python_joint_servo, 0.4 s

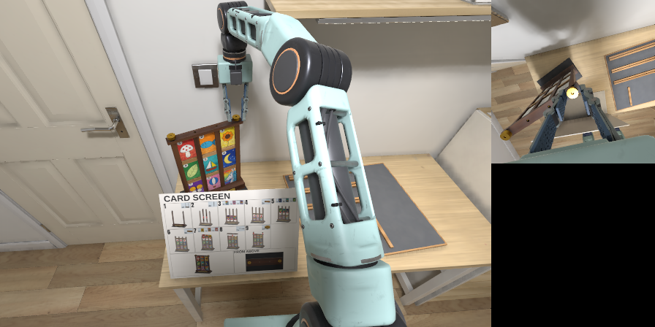R joints -1 52 25 48 -19 84 -164, 664 125 378, -1 0 -100, 5 -100 0, 33. Torso joints 443. Base. Camera 0 131 831, 69 -4 -72, -5 -100 0
arm.servo_j([-0.015, 0.908, 0.442, 0.832, -0.340, 1.470, -2.855])
arm.gripper.move(0.033)
torso.move(0.443)
base.move(0.000, 0.000, 0.000)

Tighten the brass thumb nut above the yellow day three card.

arm.servo_j([-0.032, 0.900, 0.394, 0.836, -0.297, 1.460, -2.585])
arm.gripper.move(0.000)
